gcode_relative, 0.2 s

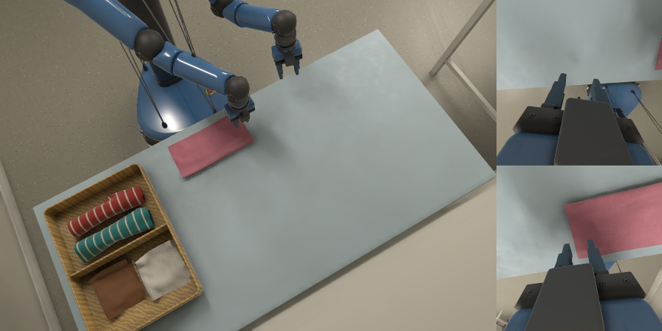R 586 107 67, 0 -2 -100, 0 -100 2, 32. L 525 340 113, 21 0 -98, -25 -97 -6, 49. Base. Camera 1136 -102 1318, -29 11 -95, 48 88 -4

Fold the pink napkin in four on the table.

T1 G91 G1 X-0.1 Y1.2 Z-9.1 A-0.5 B0.0 C0.0 S32.0
